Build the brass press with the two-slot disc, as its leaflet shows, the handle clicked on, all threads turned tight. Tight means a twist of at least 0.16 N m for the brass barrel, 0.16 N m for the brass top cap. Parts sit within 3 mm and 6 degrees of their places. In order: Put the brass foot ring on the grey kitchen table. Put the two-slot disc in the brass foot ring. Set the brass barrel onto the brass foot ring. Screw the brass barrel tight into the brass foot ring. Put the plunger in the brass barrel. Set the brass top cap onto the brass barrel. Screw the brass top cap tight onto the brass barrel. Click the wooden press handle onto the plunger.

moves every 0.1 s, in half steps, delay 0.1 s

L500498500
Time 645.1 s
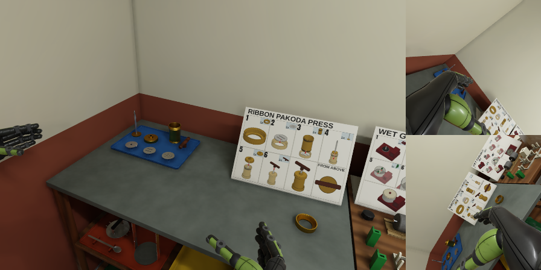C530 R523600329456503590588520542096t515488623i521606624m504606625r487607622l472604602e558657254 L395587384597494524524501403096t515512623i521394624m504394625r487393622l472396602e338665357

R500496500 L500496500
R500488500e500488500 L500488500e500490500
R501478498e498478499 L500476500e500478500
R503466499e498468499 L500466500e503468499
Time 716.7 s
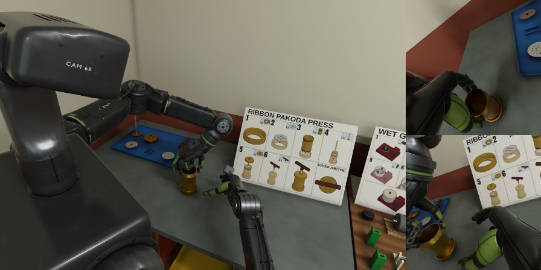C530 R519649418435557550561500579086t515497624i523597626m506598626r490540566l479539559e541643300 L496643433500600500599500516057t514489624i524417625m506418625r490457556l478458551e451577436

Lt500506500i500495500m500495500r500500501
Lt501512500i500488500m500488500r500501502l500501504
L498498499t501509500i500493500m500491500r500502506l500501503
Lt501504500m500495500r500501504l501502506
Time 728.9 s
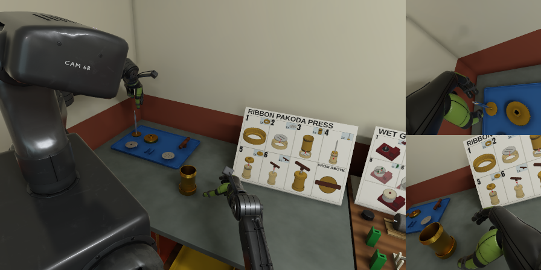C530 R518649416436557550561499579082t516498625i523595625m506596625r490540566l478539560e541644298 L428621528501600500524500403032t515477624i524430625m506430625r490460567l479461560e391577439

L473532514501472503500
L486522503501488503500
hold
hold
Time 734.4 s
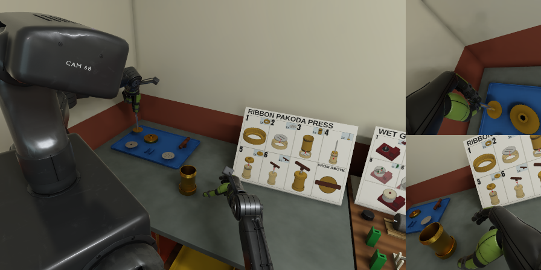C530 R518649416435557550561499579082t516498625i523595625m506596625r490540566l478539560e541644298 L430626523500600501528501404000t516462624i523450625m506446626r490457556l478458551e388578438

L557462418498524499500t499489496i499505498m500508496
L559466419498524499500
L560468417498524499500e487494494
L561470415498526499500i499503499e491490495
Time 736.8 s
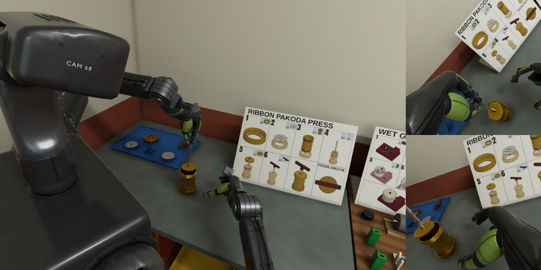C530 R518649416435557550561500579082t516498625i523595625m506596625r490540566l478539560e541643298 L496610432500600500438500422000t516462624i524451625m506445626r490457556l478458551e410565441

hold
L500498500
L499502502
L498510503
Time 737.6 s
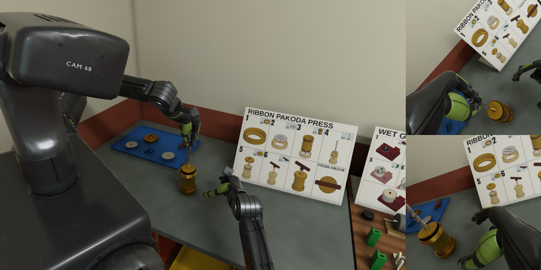C530 R518649416435557550561500579082t516498625i523595625m506596625r490540566l478539560e541643298 L496615433500600500438500422000t516462624i524451625m506445626r490457556l478458551e408567442

L499528495503500499500
L498534492
L498538492504500498500
L498540492505500499500t498490496
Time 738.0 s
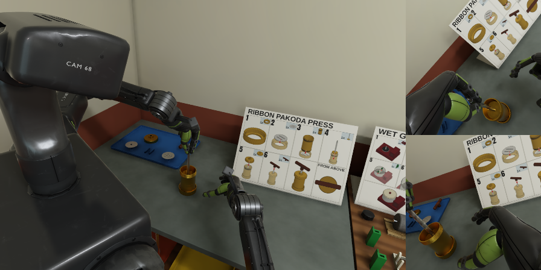C530 R518649416435557550561500579082t516498625i523595625m506596625r490540566l478539560e541643298 L496623433501600502438502422000t516462624i524451625m506445626r490457556l478458551e409571442

L498540492505500499500
L500540493
L499538495e509510501
L500532496
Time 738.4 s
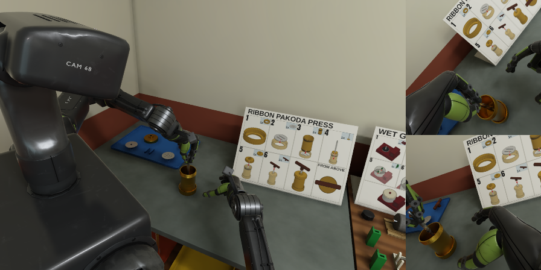C530 R518649416435558550561500579082t516498625i523595625m506596625r490540566l478539560e541643298 L496633432501600504438504422000t515462624i524452625m506446626r490457556l478458551e410574443

L499522497
L499514497
L499506497
hold
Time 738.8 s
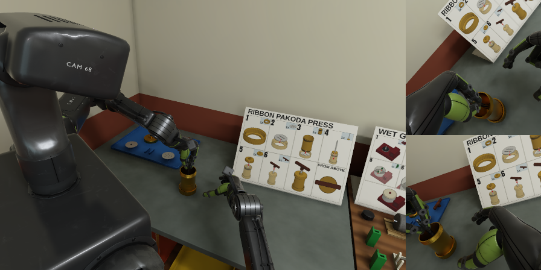C530 R518649416435557550561500579082t516498625i523595625m506596625r490540566l478539560e541643298 L496637432501600504438504422000t515462624i524452625m506446626r490457556l478458551e411576443

hold
hold
Lt498490497i499502499m499509495
hold
L499498497
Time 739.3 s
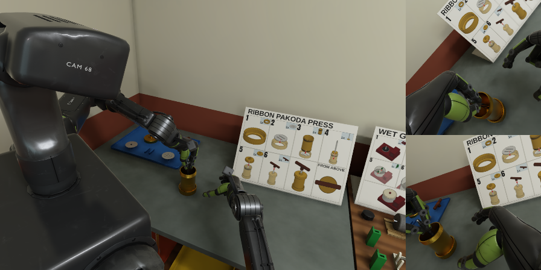C530 R518649416435557550561500579082t516498625i523595625m506596625r490540566l478539560e541643298 L496637432501600504438504422000t515462624i523452625m505446625r490457556l478458551e411576443

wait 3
L499498497t499495499i500501500m500505498
Lt500501500i500501500m500501500
Lt500502500i500498500m500498500
Lt500504500i501495500m500496500
Lt500510500i501485500m500489500r500501502l500501501
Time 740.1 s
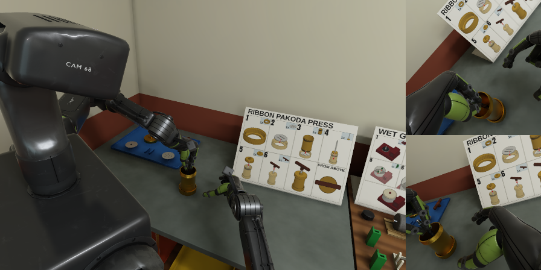C530 R518649415435557550561500579082t516498625i523595625m506596625r490540566l478539560e541643298 L496637432502600504438504422001t515464624i524451625m505444626r490457556l478458551e411576443

Lt500522500i501472500m500475499r500503503l501503503
Lt500531500i499468500m501472499r500502506l500502504
Lt500531500i500465500m501473500r500501504l501502506
Lt500520500i499478500m501481500r500500503
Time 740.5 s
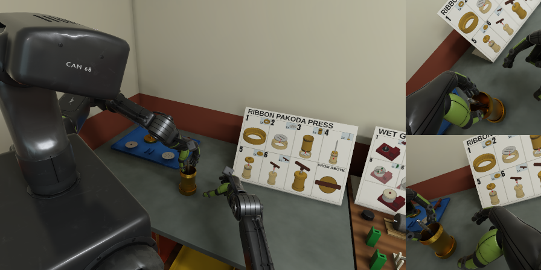C530 R518649415435557550561500579082t516498625i523595625m506596625r490540566l478539560e541643298 L496637432501600504438504422054t515488625i524421625m505418625r490460560l478460554e411576443

Lr500499504l501500504
Ll500500502
Lr500500502l500500502
Lr500500502
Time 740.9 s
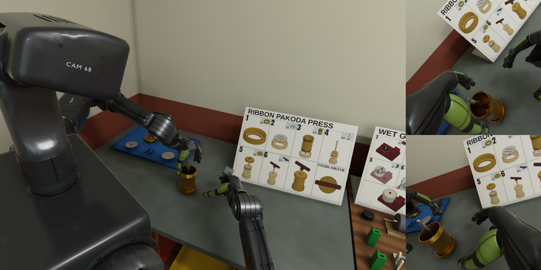C530 R518649415435557550561500579082t516498625i523595625m506596625r490540566l478539560e541643298 L496637432501600504438504422084t515503625i524404625m506404625r490459565l479461559e411576443

Lr500501501
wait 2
L499480497
L501450498
L492438514500494500500
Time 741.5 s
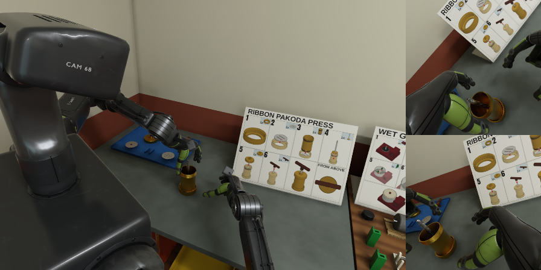C530 R518649416435557550561500579082t516498625i523595625m506596625r490540566l478539560e541644298 L496635432501600504438504422084t515503625i524404625m506404625r490460566l479461559e410574443

L474444543500480500500
L460464567499470502500
L450488582499464502500e458498493
L446504589500462500500
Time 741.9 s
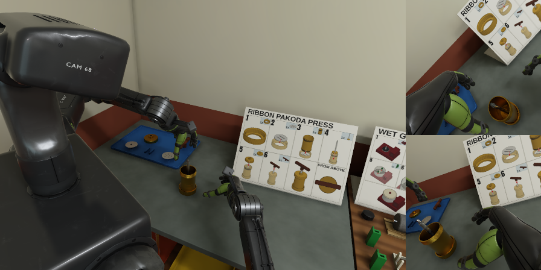C530 R518649415435557550561500579082t516498625i523595625m506596625r490540566l478539560e541644298 L489625443500600504451503413084t515503625i524404625m506404625r490460566l479461559e402572442

L448510590500460500500
L447514587499460502500
L447516587500460500500
L447518587500460500500e483510497
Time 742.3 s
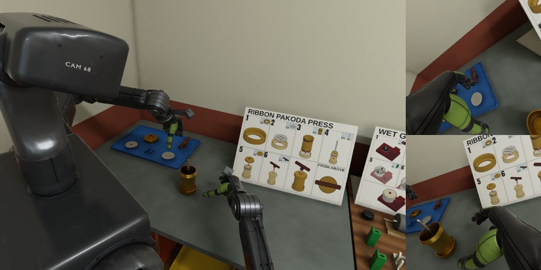C530 R518649416435557550561500579082t516498625i523595625m506596625r490540566l478539560e541643298 L477628464500600502480502402084t515503625i524404625m506404625r490460566l479461559e395576440

L447520587502462501500e494504499
L447520587502462501500
L448522586500462500500
L449524584500462500500
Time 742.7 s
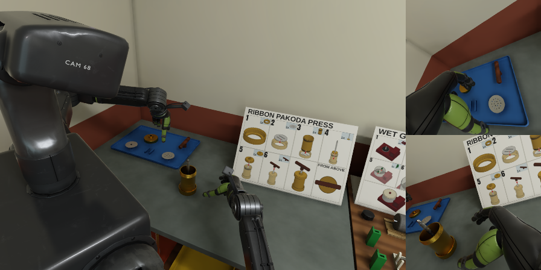C530 R518649416435557550561500579082t516498625i523595625m506596625r490540566l478539560e541643298 L466633484499600501510501400084t515503625i524404625m506404625r490460566l479461559e394578440

L448526586500462500500
L449528584501462498500e524506507
L452530583503462499500e533508508
L453534581503464499500e543510510
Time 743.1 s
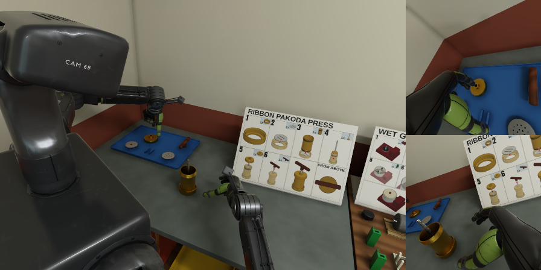C530 R518649416435557550561500579082t516498625i523595625m506596625r490540566l478539560e541643298 L454640503500600500538500408084t515503625i524404625m506404625r490460566l479461559e399579442

L457540575500466500500
L466542556500474500500
L480544532503486499500
L492532514503494499500
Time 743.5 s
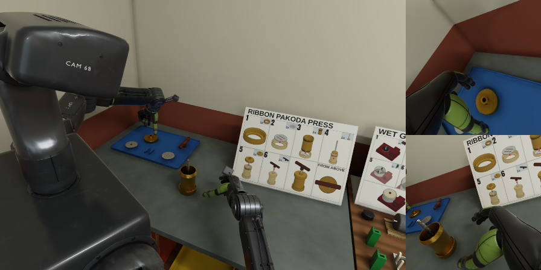C530 R518649416435557550561500579082t516498625i523595625m506596625r490540566l478539560e541643298 L445650518500600499558499418084t515503625i524404625m506404625r490460566l479461559e408584443

L499512502
hold
L500498496502500501500
hold
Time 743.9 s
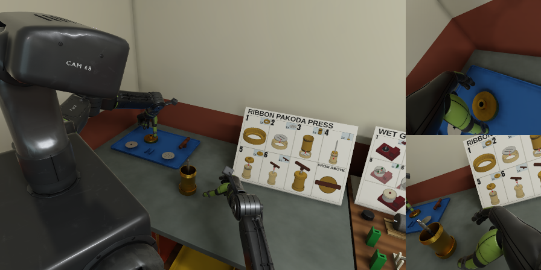C530 R518649415435557550561500579082t516498625i523595625m506596625r490540566l478539560e541643298 L445653519500600500559500419084t515503625i524404625m506404625r490460566l479461559e409585443

hold
L499502497t500499500i500502500m500501500
L499508497t500494501i500504501m500504500r500500499l500500499
L500518496t500499500i500501500m500501500r500500501l501500500
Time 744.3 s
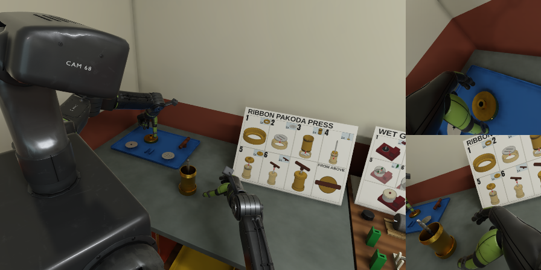C530 R518649415435557550561500579082t516498625i523595625m506596625r490540566l478539560e541643298 L445654519500600500559500419083t515502625i524405625m506404625r490460566l479461559e409586444

L500524496t500494500i500503500m500504500r500500499l500500499
L499526497t500502500i500499500m501500500r500500501l500500501
L499524497t500502499m500499500
L499516497i500498500
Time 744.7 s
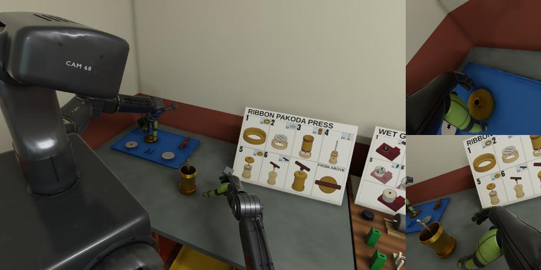C530 R518649416435557550561500579082t516498625i523595625m506596625r490540566l478539560e541643298 L445660519500600500559500419077t515499625i524407626m506407625r490460565l479461559e410589444

L499510497
hold
hold
hold
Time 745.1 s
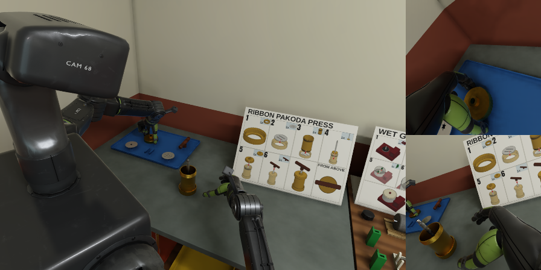C530 R518649416435557550561500579082t516498625i523595625m506596625r490540566l478539560e541643298 L445662519500600500559500419081t515501624i524405626m506405625r490460566l479461560e411589444

Lt500494500i500504500m500505500
hold
Lt500494500i500504500m500505500
Lt500494500i500504500m500505500
Lt500494500i500504500m500505500
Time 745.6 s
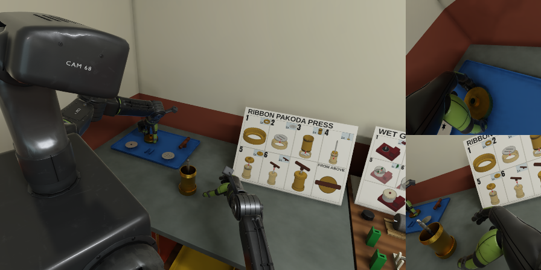C530 R518649416435557550561500579082t516498625i523595625m506596625r490540566l478539560e541643298 L445662519500600500559500419070t515495624i524410626m506411625r490460566l479461560e411589444

Lt500499500i500504500m500505500
Li500504500m501500500
Lt500493500i500502500m500502500l500500499
Lt501482499i500506500m500507499r500500497l500500498
L500496496t501472497i499510500m500512498l501500497
Lt502472497i499512500m500513498
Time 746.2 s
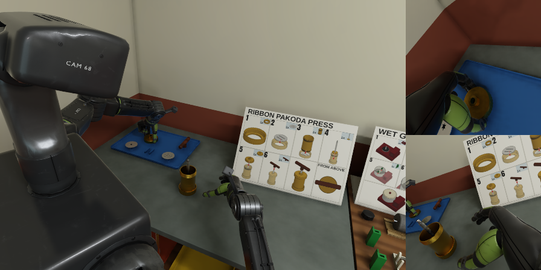C530 R518649415435557550561500579082t516498625i523595625m506596625r490540566l478539560e541643298 L445662519500600500559500419064t515492624i524413625m506413625r490460564l479461558e411589444

Lt502472496i499514499m500515497r500500497l501499497
hold
Lr500500497l500500498
Lr500500497l500500498
R490504505504496505500t500502500i500497500m500498500 L500484496
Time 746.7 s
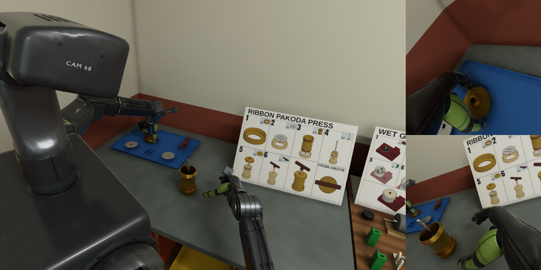C530 R518649416435557550561500579082t516498625i523595625m506596625r490540566l478539560e541643298 L445662519500600500559500419063t515492624i524413625m506414625r491460560l479460555e411589444

R474516519509490512500t500509501i500494501m500495500r500500498l500500498 L501462494r500499497l500499498
R457528532512484519500t500503500i500497500m500498500r500499500l501500500 L511444478500498500500
R445536541514480523500t500510501i500495501m500494500r500500498l501500498 L526434453500494500500e486466501
R438530544514482520500t499497499i500502500m500501500r500500501l500500501 L539434432500492500500r499499499l500499498e487468499
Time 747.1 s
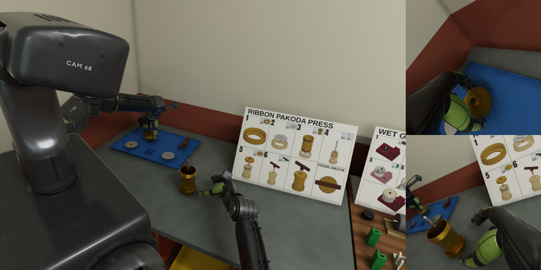C530 R509654423423544546552501586072t516504625i523591625m506592625r490540565l479539559e538644303 L447652515500600500561500421063t515491624i524413625m506414625r491459558l479460553e407584443

R437520542509490512500 L546442420500492500500e494474499
R440512534506496506500l500500501 L549448415500492500500e504478500
R448508524 L551452412500492500500r500499499e513480501
R467502515t500499500 L552454410500490500500e522482502
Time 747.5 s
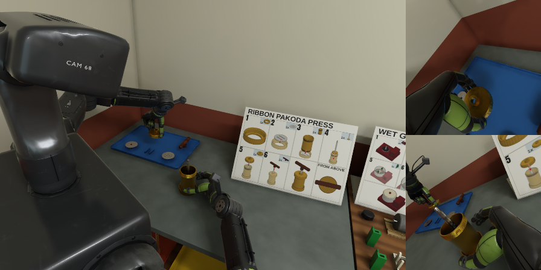C530 R496658431418537544547499588077t515501624i523593626m506593625r490540566l479539559e531646312 L458641497500600501566500424063t515491624i524413625m506414625r490458557l478459551e407579443

L552456410497490501500e525484501
R497498498 L553456408497492501500e534484502
R499498497 L553460408500490500500e541486502
L553462408500490500500e548474499
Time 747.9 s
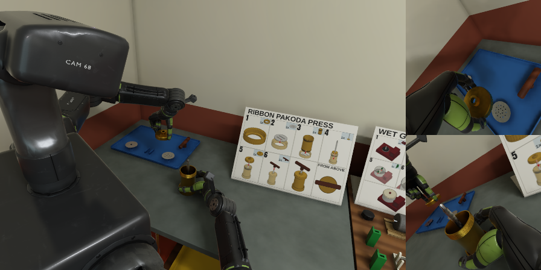C530 R494658432419537544548499588078t515500624i523593626m506593625r490540566l479539559e530646313 L469633478500600501571500430063t515491624i524413625m506414625r490458556l478459551e413575443

L553462408497490501500e555456494
L554462407497490501500e564442487
L552466407500490500500e568436480
L553468406500492500500e570432473
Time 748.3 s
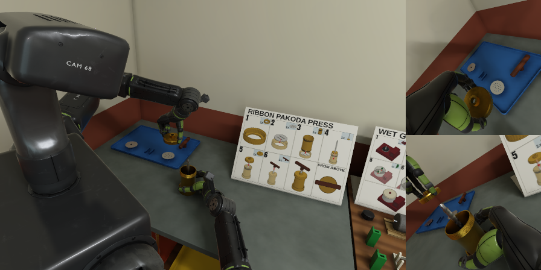C530 R494658432419538544548499588078t515500624i523593626m506593625r490540566l479539559e530647313 L480626458500600501576500435063t515491624i524413625m506414625r490458556l478459551e425564441

L554470407497490501500e576432464
L553476408497490501500e577446462
L551484409500490500500e573460460
L540500426500492500500e564474464
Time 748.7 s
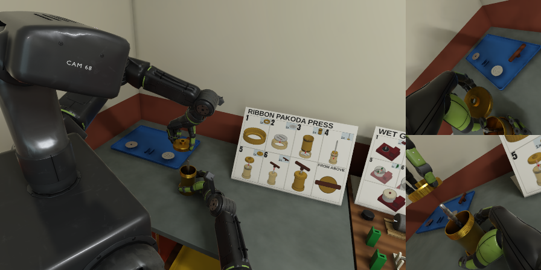C530 R494658432419537544548499588078t515500624i523593626m506593625r490540566l479539559e530646313 L492621439500600500580500440063t515491624i524413625m506414625r490458556l478459551e442552433

L526518453e545496480
L513524475498498499500e525510494
hold
hold
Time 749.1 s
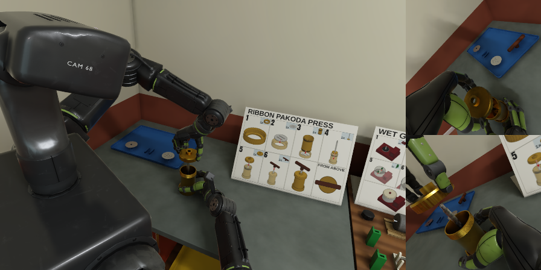C530 R494658432419538544548499588078t515500624i523593626m506593625r490540566l479539559e530647313 L496625432500600500582500442063t515491624i524413625m506414625r490458556l478459551e448552430

L498494496500500500500
hold
hold
R502496497t500505500i500496500m500495500 L499500497
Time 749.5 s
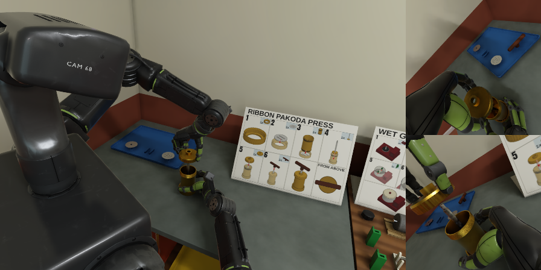C530 R494658432419538544548499588078t515500624i523593626m506593625r490540566l479539559e530647313 L496625432500600500582500442063t515491624i524413625m506414625r490458556l478459551e448552430

L499504497501500498500
R501496498i500496500m500495500 L498508496
Rt500505500i500496500m500495500 L498512496
Rt500505500i500496500m500495500 L499518495
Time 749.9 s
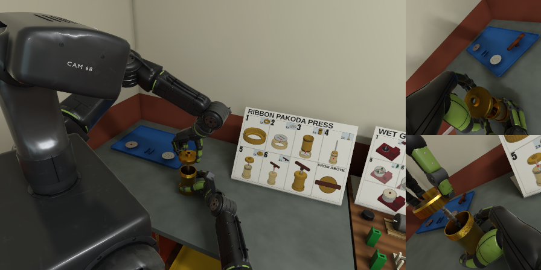C530 R495658432419538544548499588067t515505624i523588626m506587625r490540566l479539559e530646313 L495628432501600500582499442063t515491624i524413625m506414625r490458556l478459551e448553431

Ri500496500m500495500 L500522496
Rt500504500i500496500m500495500 L499524497
Rt500504500i500496500m500495500 L499528497
Rt500504500i500496500m500499500 L499530497
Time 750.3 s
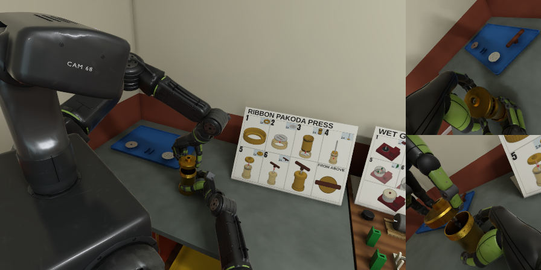C530 R495658432419538544548499588057t515511624i523583626m506582625r490540566l479539559e530646313 L495634432501600500582499442063t515491624i524413625m506414625r490458556l478459551e449556431

Rt500504500i500495500m500501500 L500526500
Rt501500500i501500500m500499500 L498520499
Rt501509500i500496500m500494499r500500499l500500499 L499516497
Rt501519497i499491499m500489498r500500497l501500497 L499512497
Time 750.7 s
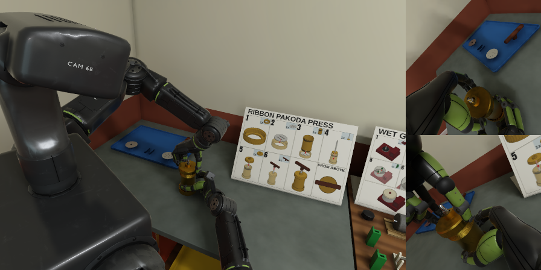C530 R495658432419538544548499588055t515512624i524582626m506582625r490540566l479539559e530646313 L496640432501600500582499442063t515491624i524413625m506414625r490458556l478459551e451559432

Rt502526495i499487498m500486497 L499508497
Ri499487498r500500497
Rt502526495i499485498m499485497r500500497l501500497
hold
Rr500500497
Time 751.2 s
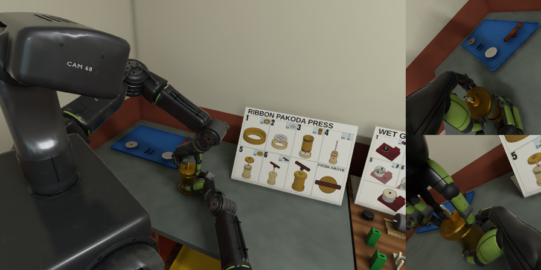C530 R495658432419538544548499588052t515514624i524581625m506581625r490540561l479539555e530646313 L496641432501600500582499442063t515492624i524413625m506414625r490458556l478459551e451560432

Ri499486498r500500497l500500498 L499498497500506500500
L499496497500544500500e488484500
L499496497501584498500
Rr500501498l500501499 L497496498500600500500e446490519
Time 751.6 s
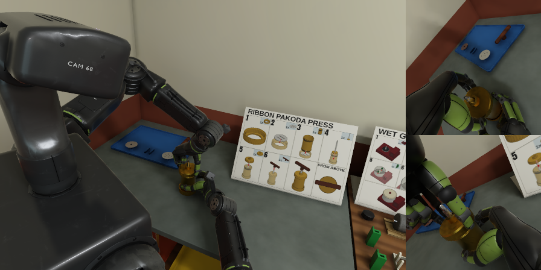C530 R495658432419538544547499588052t515514624i524581625m506581625r490540558l479539553e530646313 L495641432501600500559499419063t515492624i524413625m506414625r490458556l478459551e447557433

L497496498498602499500e427512531
L499496497498602499500e413526536
Rr499501499l500501499 L499496497500602500500
L499496497501602498500e390534527
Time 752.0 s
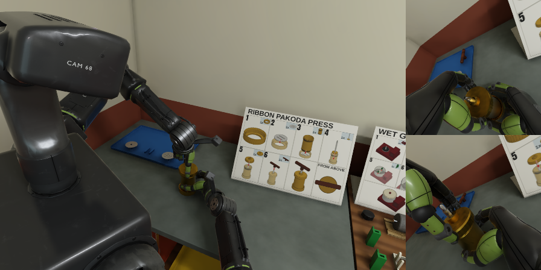C530 R495658432419538544548499588051t515514624i524580625m506580625r490541557l479540552e530646313 L495641433500600499485499401063t516491624i524413625m506414625r490458556l478459551e429560439

L499496497498604499500
Rt501527494m500486497r500502499l500501499 L499498497498600499500e389542510
L499498497498598499500
L499496497498588499500
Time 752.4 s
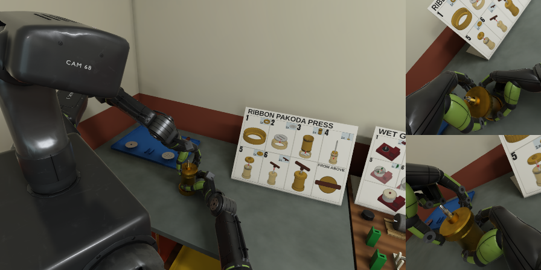C530 R495658432419538544548499588052t515514624i524580625m506580625r490543556l478542551e530646313 L495641433499600499420499439063t516491624i524413625m506414625r490458556l478459551e406568442

L499498497498576499500
L499498497497568501500
L499498497497564501500
L499498497497560501500
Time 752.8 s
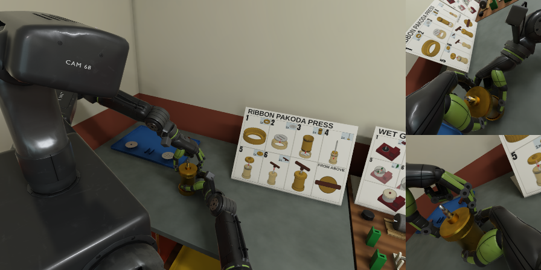C530 R495658432419538544548500588052t515514624i524580625m506580625r490543556l478542551e530646313 L495641433499600500401499490063t516491624i524413625m506414625r490458556l478459551e400569441

L501498498497560501500e501532505
L501498498497564501500t500473496i499515499m500515498r500499499e506550509
L499496497497570501500e515556509
L501496498498576499500e529558510
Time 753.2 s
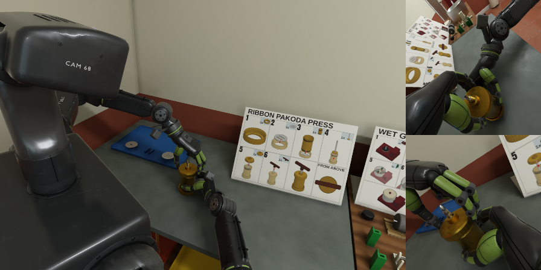C530 R495658432419538544548499588052t515514624i524580625m506580625r490543556l478542551e530646313 L495641433499600500408499538063t516491624i524413625m506414625r490457556l478459551e401578442

L501498498499584502500
L502498497499596502500
L502498497500602500500
L502496497500604500500
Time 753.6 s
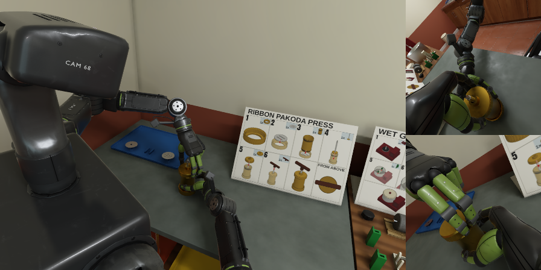C530 R495658432419538544548500588052t515514624i524580625m506580625r490543556l478542551e530646313 L496641433499600500454499589063t515491624i524413625m506414625r490457556l478459551e416585444

L500496496500604500500e597502494
L500498496500602500500e598488489
L500496496502604501500
L500496496502604501500e585492479
